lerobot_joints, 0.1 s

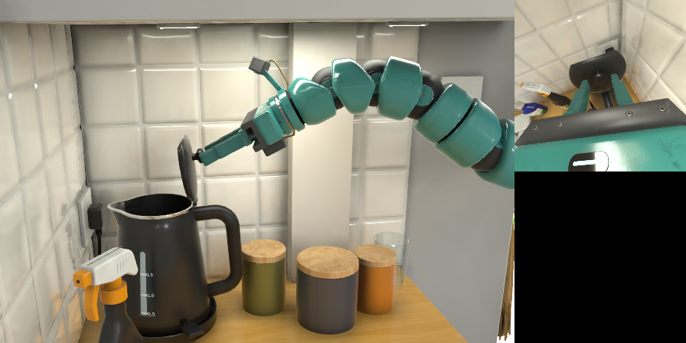R joints 37 16 -25 18 -32 -22 -7, 888 -328 296, 86 -19 -48, -22 -98 1, 40. Torso joints 831. Camera 927 474 489, -13 -95 -27, -99 14 -1
{"j1.pos": 36.7, "j2.pos": 16.2, "j3.pos": -25.3, "j4.pos": 18.2, "j5.pos": -32.1, "j6.pos": -21.8, "j7.pos": -7.3, "grip.pos": 36, "t1.pos": 830.7}

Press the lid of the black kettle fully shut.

{"j1.pos": 37.6, "j2.pos": 17.0, "j3.pos": -24.8, "j4.pos": 17.1, "j5.pos": -30.7, "j6.pos": -21.2, "j7.pos": -4.7, "grip.pos": 33, "t1.pos": 830.7}
